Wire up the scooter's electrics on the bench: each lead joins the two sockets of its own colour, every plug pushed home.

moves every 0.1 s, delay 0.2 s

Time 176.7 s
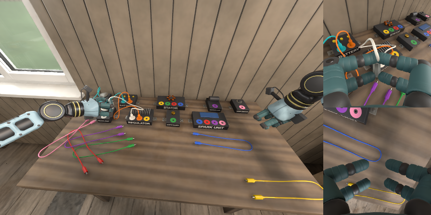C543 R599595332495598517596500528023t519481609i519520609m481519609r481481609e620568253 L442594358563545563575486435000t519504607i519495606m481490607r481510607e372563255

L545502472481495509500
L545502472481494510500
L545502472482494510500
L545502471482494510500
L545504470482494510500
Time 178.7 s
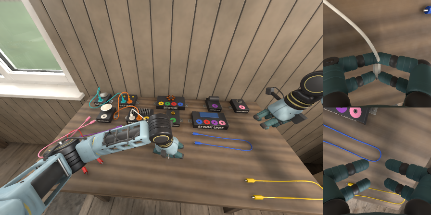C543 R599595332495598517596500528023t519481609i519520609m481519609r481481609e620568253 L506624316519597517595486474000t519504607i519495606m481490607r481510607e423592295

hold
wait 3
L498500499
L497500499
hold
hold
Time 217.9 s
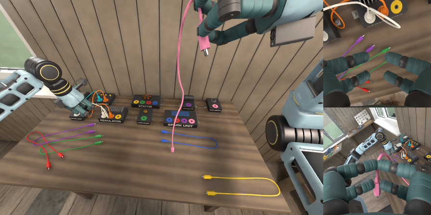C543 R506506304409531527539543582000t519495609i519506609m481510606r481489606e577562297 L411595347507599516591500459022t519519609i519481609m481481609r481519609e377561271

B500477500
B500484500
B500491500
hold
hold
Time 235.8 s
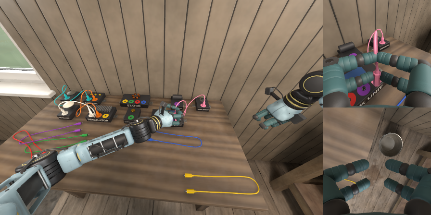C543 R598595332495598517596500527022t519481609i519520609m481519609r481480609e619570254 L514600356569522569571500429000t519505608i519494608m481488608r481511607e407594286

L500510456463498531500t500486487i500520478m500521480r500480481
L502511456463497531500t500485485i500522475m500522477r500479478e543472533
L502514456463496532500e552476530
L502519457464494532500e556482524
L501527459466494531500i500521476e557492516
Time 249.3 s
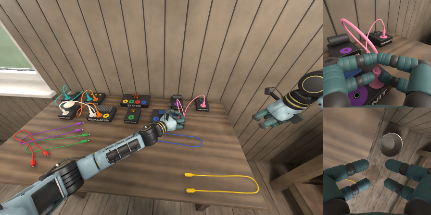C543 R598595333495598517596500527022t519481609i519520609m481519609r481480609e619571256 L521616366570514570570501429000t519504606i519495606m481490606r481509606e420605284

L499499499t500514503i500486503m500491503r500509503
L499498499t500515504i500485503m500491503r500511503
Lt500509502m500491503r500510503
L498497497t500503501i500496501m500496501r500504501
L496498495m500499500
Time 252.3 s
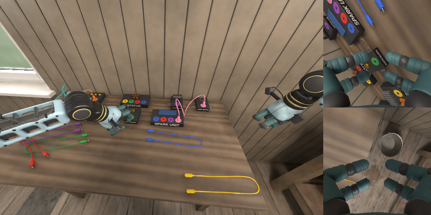C543 R598595332495598517596500527022t519481609i519520609m481519609r481480609e619570254 L455605342535584542431554451023t519519609i519480609m481481609r481519609e376558270

L471502498513549527500
L470501500512549526500
L470500501512550525500
L470499502511550524500
L469498503511551524500
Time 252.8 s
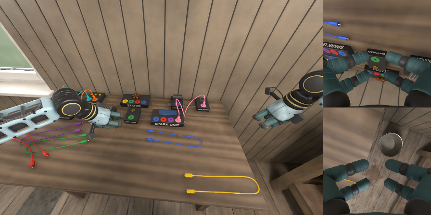C543 R598595332495598517596500527022t519481609i519520609m481519609r481480609e619570254 L442607341528589536405521522023t519519609i519480609m481481609r481519609e374557265

L468498505511551523500
L468498505510550521500
L468497505509545518500
L467497504508538514500
L470497503506525509500
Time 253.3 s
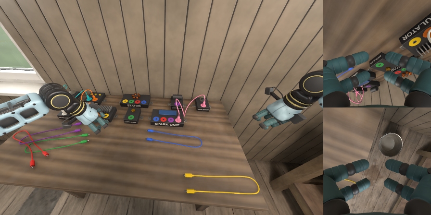C543 R598595332495598517596500527022t519481609i519520609m481519609r481480609e619570254 L428606343523592531446485583023t519519609i519480609m481481609r481519609e373556262

L474498500
L483499499
hold
hold
hold
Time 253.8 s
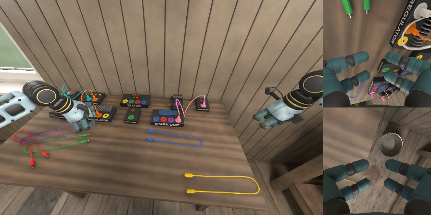C543 R599595332495598517596500527022t519481609i519520609m481519609r481480609e619570254 L417605344522593530481473595023t519519609i519480609m481481609r481519609e372555258

hold
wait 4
B500504500
B500515500
L499500499 B501529500
B501543499
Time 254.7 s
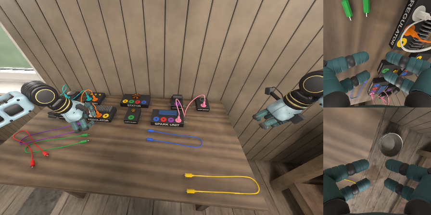C543 R598595332495598517596500527022t519481609i519520609m481519609r481480609e619570254 L416605344521593531481473594023t519519609i519480609m481481609r481519609e372555257

B501551499
B501554499
B501551500
B500543500
B500530500
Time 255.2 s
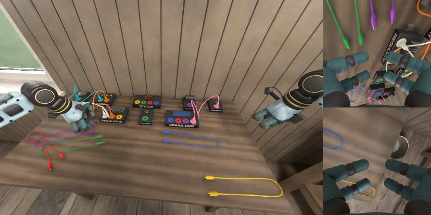C543 R598595332496598517596500527022t519481609i519520609m481519609r481480609e620570254 L416606344522593530481473594023t519519609i519480609m481481609r481519609e373555257

B500515500
hold
hold
hold
hold
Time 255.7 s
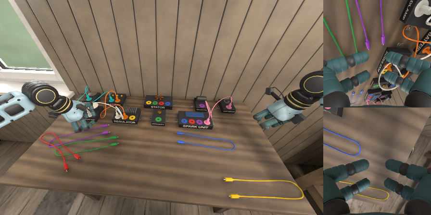C543 R599595332496598517596499527022t519481609i519520609m481519609r481480609e621570254 L417606344522593531481473594023t519519609i519480609m481481609r481519609e373555258

hold
hold
hold
hold
L501508499496500504500
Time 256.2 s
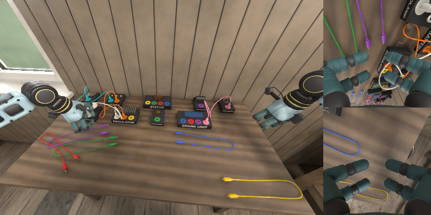C543 R599595332496598517596500527022t519481609i519520609m481519609r481480609e620570254 L416605344521593531481473594023t519519609i519480609m481481609r481519609e372555257

L501518499490500508500
L502532500480501516500
L503541500474501521500
L504540500478501519500
L504534500487501513500
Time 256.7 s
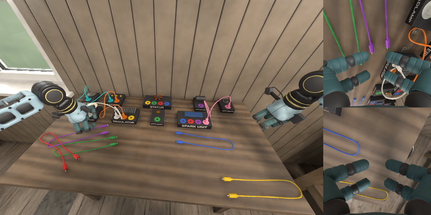C543 R599595332496598517596500527022t519481609i519520609m481519609r481480609e619570255 L416611344514597520483482597023t519519609i519480609m481481609r481519609e374557264

L502521499
L501510498498500502500
hold
L500500499500500500500
hold
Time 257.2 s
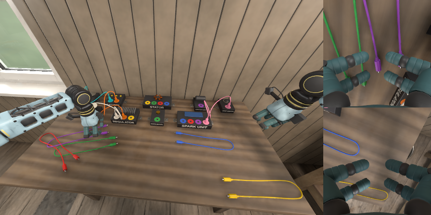C543 R598595332495598517596500527022t519481609i519520609m481519609r481480609e619570254 L417624343496600500486500599023t519519609i519480609m481481609r481519609e381562277

hold
L500503499501498500500
L500507499501496500500
L499513499500493500500
L499518498500492500500
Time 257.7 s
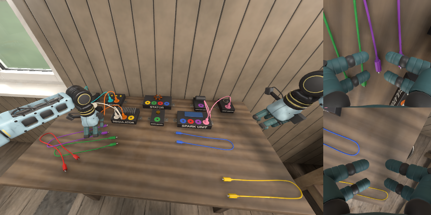C543 R598595332495598517596500527022t519481609i519520609m481519609r481480609e619570254 L417624343496600500485500599023t519519609i519480609m481481609r481519609e381562277

L499520498500493500500
L499519499501495500500
L499515499
L500511499
hold
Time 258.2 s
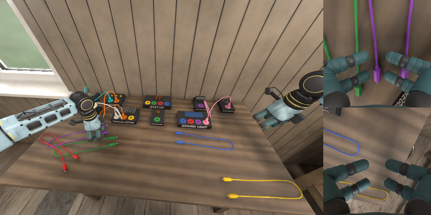C543 R598595332495598517596500527022t519481609i519520609m481519609r481480609e619570254 L416632343496600499476500597023t519519609i519480609m481481609r481519609e382564277

hold
hold
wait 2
Lt500495500i500505500m500504501r500496501
hold
Lt500495500r500496501
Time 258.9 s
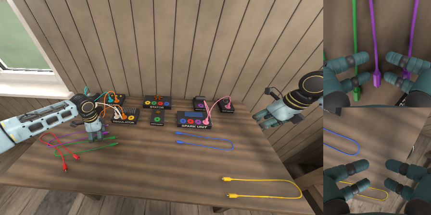C543 R598595332495598517596500527022t519481609i519520609m481519609r481480609e619570255 L416634344497600500475499597023t519519609i519481609m481482608r481519608e381565278

Lt500495500i500504500m500504501r500496501
Lt500495500i500504500r500496501
Li500504501m500503502
Lt500495501i500504501m500498502r500502502
Lt500495500i500504500r500502501
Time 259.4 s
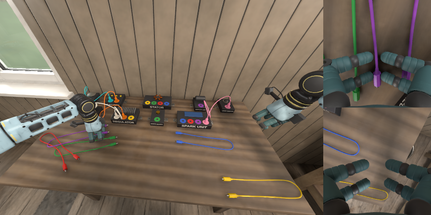C543 R598595332495598517596500527022t519481609i519520609m481519609r481480609e619570255 L416634344497600500475499597009t519512609i519487608m481487607r481514608e381565278

Lt500495500i500505500
Lt500495500i500505500
Lt500495500
Lt500497497i500505496m500504498r500495498
Lt500490491i500515487m500515489r500485489
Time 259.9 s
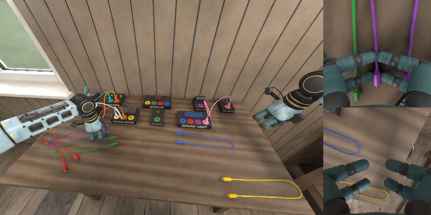C543 R598595332495598517596500527022t519481609i519520609m481519609r481480609e619570255 L416634344497600500475499597000t519506609i519491609m481487608r481514608e381565278

Lt500485485i500522477m500522480r500478480
Lt500484484i500523475m500522478r500478478
Lt500486486m500521480r500479480
Li500521477
hold
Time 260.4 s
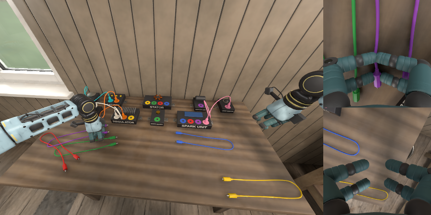C543 R598595332495598517596500527022t519481609i519520609m481519609r481480609e619570255 L417634344496600500475499597000t519504607i519493607m481489606r481511606e382565278

hold
L499494499
L500484499501499500500
L498469499502497499500
L495458497503492498500
L488450494506482496500
L481448491508472493500
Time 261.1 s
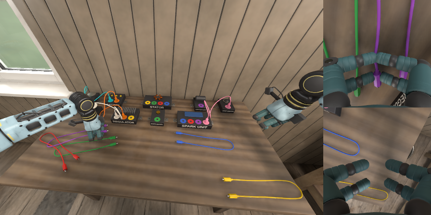C543 R599595332495598517596500527022t519481609i519520609m481519609r481480609e619570254 L417630343497600501473498596000t519504607i519494607m481489606r481511606e381563276

L475450489510465490500
L473455488510461487500
L473458488510459485500
L474460489509459483500
L475461490508459481500
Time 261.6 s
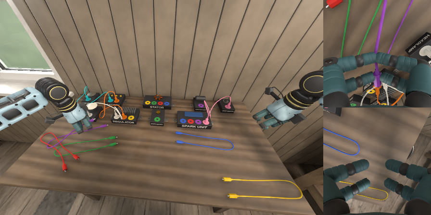C543 R599595332495598517596500527022t519481609i519520609m481519609r481480609e619570254 L409608340505599514437492577000t519504607i519494607m481489606r481511606e374557263

L475461491507460479500
L475461492506460478500e495494464
L475460493505461477500e498497467
L475460493504462475500e499500472
L476459494503462473500e501498475
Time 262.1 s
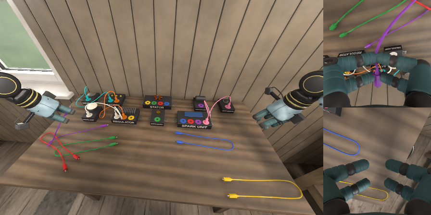C543 R599595332495598517596500527022t519481609i519520609m481519609r481480609e619570254 L398591337517593533404509526000t519504607i519494607m481489606r481511606e370551245

L478458495502463472500e501498480
L481457497500463470500e501499484
L483455498499464469500e501500490
L484454499497464467500e500502496
L485454499496465466500e500502500
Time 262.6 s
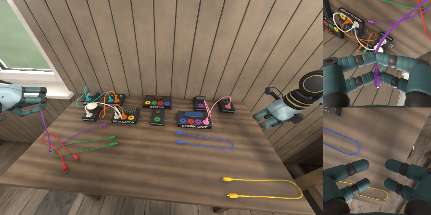C543 R599595332495598517596500527022t519481609i519520609m481519609r481480609e619570255 L388573335529581551416546473000t519503607i519494607m481489606r481511606e370551234

L487454500494466464500e500500502
L488454501493467463500
L488453501492468462500
L487453501491469462500
L487453501491470461500
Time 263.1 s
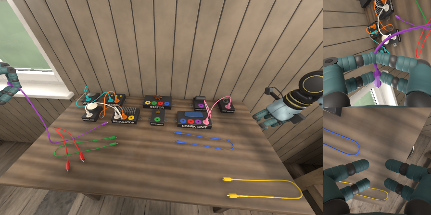C543 R599595332495598517596500527022t519481609i519520609m481519609r481480609e619570255 L382553336537568563473573437000t519503607i519494607m481489606r481511606e371551234

L486453501490472460500
L485453501490473459500
L483454501489475457500
L483454501489476457500
L486455499487478456500
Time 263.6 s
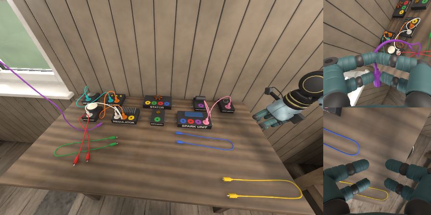C543 R599595332495598517596500527022t519481609i519520609m481519609r481480609e619570255 L376532337543554572544557431000t519503607i519494607m481489606r481511606e370550239

L493456496486480455500
L507460492485485455500
L525464487485490459500
L547475482487499469500
L565486479490506480500
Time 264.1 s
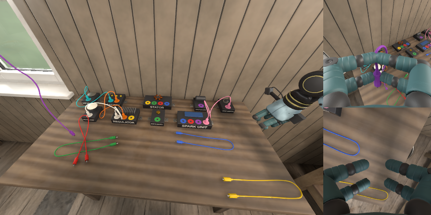C543 R599595332496598517596500527022t519481609i519520609m481519609r481480609e619570254 L372513336550538578585499447000t519503607i519494607m481489606r481511606e371548249

L575495478492511489500
L579499477493515493500
L578501477492517494500
L577502478492519494500
L576502478491520494500
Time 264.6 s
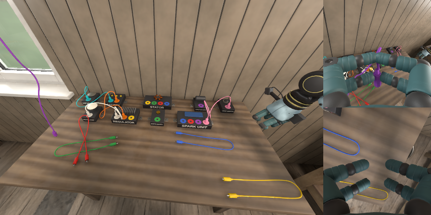C543 R599595332496598517596500527022t519481609i519520609m481519609r481480609e619570255 L398506329565532569576465445000t519503607i519494607m481489606r481511606e370549244

L575502478491520495500
L574501478490521495500
L573501478489522496500
L572502479488523497500e510497540
L570502479488523498500
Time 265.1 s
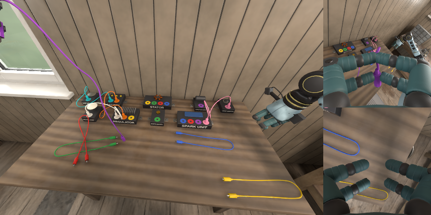C543 R599595332496598517596500527022t519481609i519520609m481519609r481480609e619570255 L431507319583534544555451432000t519503607i519494607m481489606r481511606e371548250

L566501480488522498500
L561501481489521497500
L552501484491518497500
L542501487493515496500
L530501490495511497500
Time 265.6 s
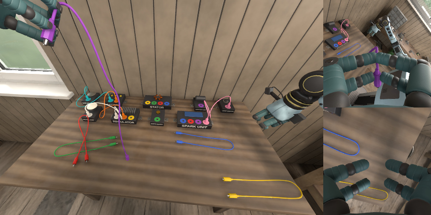C543 R598595332496598517596500527022t519481609i519520609m481519609r481480609e619570254 L460507310593535509530437429000t519503607i519494607m481489606r481511606e376546268

L520501492496507497500
hold
L504500497
hold
hold
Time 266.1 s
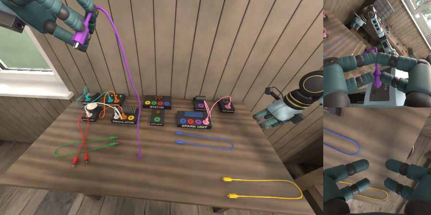C543 R598595332495598517596500527022t519481609i519520609m481519609r481480609e619570254 L474507306595531491517430431000t519503607i519494607m481489606r481511606e381546277

hold
hold
hold
L504505502
L510513506
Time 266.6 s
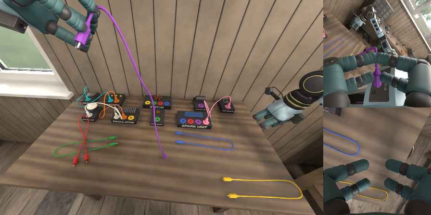C543 R598595332495598517596500527022t519481609i519520609m481519609r481480609e619570254 L474507306595531491516430431000t519503607i519494607m481489606r481511606e381546277

L519525513502499501500e503504505
L527536519504498501500e504507507
L535546525507495501500e505508508
L540552528510493502500e507510511
L542555529513491502500
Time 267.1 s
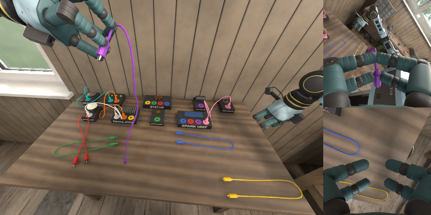C543 R598595332495598517596500527022t519481609i519520609m481519609r481480609e619570254 L480515311595532493517431430000t519503607i519494607m481489606r481511606e382548279

L542556529515490503500
L542555529517489502500
L541554529518489502500
L541554529518488502500
L540554529518487502500
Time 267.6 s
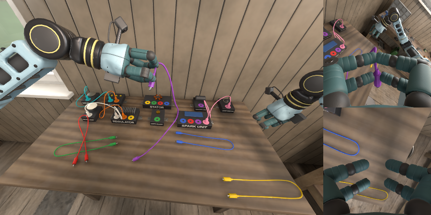C543 R598595332495598517596500527022t519481609i519520609m481519609r481480609e619570254 L498538324593535510528446421000t519503607i519494607m481489606r481511606e386552285

L541553528519487502500
L541553527519488502500
L541553526519488501500
L541553526519488500500
L542553528518488500500
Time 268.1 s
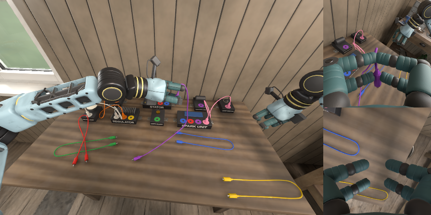C543 R598595332496598517596500527022t519481609i519520609m481519609r481480609e619570254 L515562338588532535544469416000t519503607i519494607m481489606r481511606e396556294

L542554529517488500500
L542555529516489500500
L542556529515490499500e559561489
L539554527512492499500
L535549524509493500500
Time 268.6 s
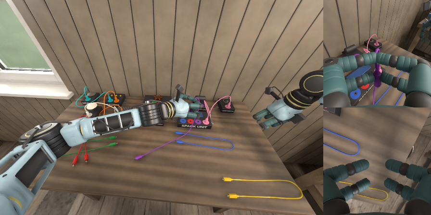C543 R598595332495598517596500527022t519481609i519520609m481519609r481480609e619570254 L534585351581521555558491419000t519503607i519494607m481489606r481511606e416581300

L526539518e545532481
L518527513
L508515507
hold
hold
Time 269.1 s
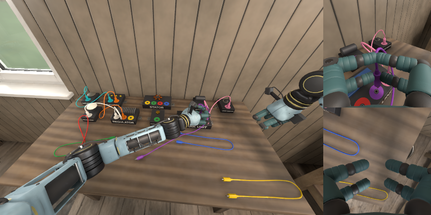C543 R598595332495598517596500527022t519481609i519520609m481519609r481480609e619570254 L548604362576514563564501423000t519503607i519494607m481489606r481511606e437598293

L499500500
hold
hold
L499500499
L498503499
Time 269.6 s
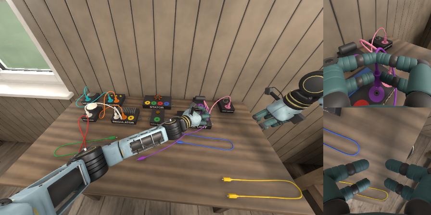C543 R598595332495598517596500527022t519481609i519520609m481519609r481480609e619570254 L549606363576514564564501423000t519503607i519494607m481489606r481511606e439599292

L498506499
L498509500501500500500
L499509500
L499509500
L499508499
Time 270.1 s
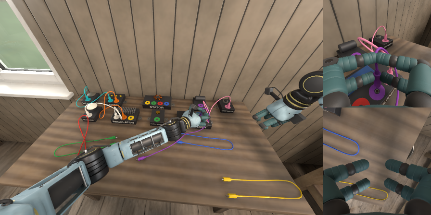C543 R598595332495598517596500527022t519481609i519520609m481519609r481480609e619570254 L549609363576514564564501423000t519503607i519494607m481489606r481511606e439600291

L499507499
L500506500
L500505500
L500504500
L499504499
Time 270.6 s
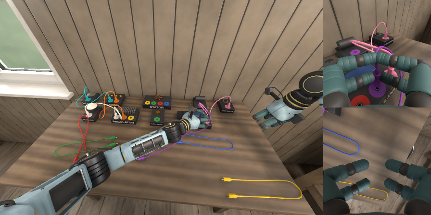C543 R598595332495598517596500527022t519481609i519520609m481519609r481480609e619570254 L549612363576514564564501423000t519503607i519494607m481489606r481511606e441602290

L499504498
L498505498
L497507497
L496509496
L496510496
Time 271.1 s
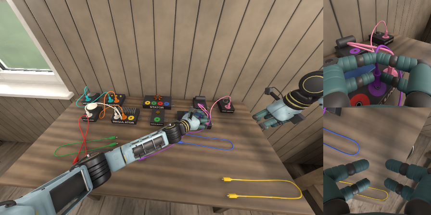C543 R598595332495598517596500527022t519481609i519520609m481519609r481480609e619570254 L549613363576514564564501423000t519503607i519494607m481489606r481511606e441603289

L497511497
L497513498m500521479
L497514498r500479479
L498512498
L498512498
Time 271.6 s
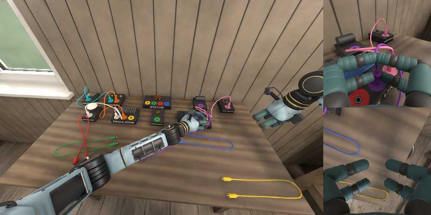C543 R598595332495598517596500527022t519481609i519520609m481519609r481480609e619571255 L548615363576513564564502423000t519503607i519494607m481489607r481511607e441604288

hold
hold
Lt500487488i500520479m500520481r500481482
Li500520478m500520480r500481481
hold
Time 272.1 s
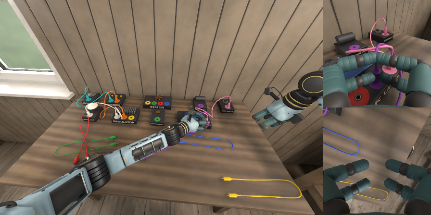C543 R599595333495598517596500527022t519481609i519520609m481519609r481480609e619571255 L548616363576514563564501423000t519503607i519494607m481490606r481510606e441604288

Re502496498 Lt500488489i500519481m500518483r500483484
Re504489497 Lt500489491i500517484m500516486r500485487
Re506482494 Lt500491493i500515487m500514489r500487490
Re506480494 Lt500492495i500512490m500512492r500489492
Re505481494 Lt500494496i500510492m500509494r500492494
Lt500495497i500508494m500507496r500494496
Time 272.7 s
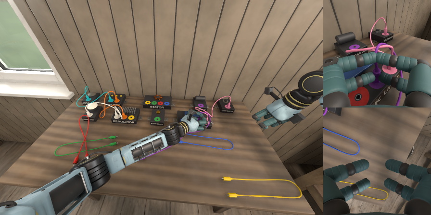C543 R599595333496598517596499527022t519481609i519520609m481519609r481480609e620567255 L548616363576514563564501423000t519504607i519494607m481490606r481510606e441604289

Lt500497498i500505497m500504498r500497499
Lt500498499i500503498m500502500r500499500
hold
hold
L500506500
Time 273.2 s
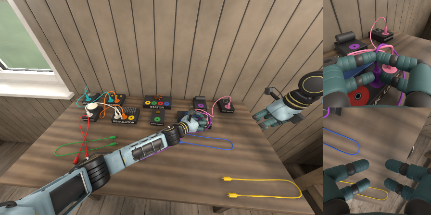C543 R599595332496598517596500527022t519481609i519520609m481519609r481480609e621563253 L548616363576514564564501423000t519504609i519492610m481489607r481511607e441604288

hold
hold
L500507500t500500499i500503497m500501500r500500501
L500508500t500506500i500497498m500497501r500503501
L500507500t500513500i500491499m500494502r500507502
L500503500t500513501i500490500m500493502r500507502
